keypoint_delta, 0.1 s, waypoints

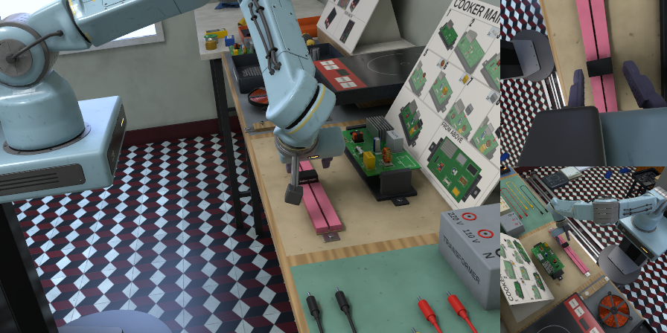R 32 416 815, -6 80 60, 99 0 10, 52. Camera 469, -5 45 89, 99 10 0

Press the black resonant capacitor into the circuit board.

R500519503502500500502499500
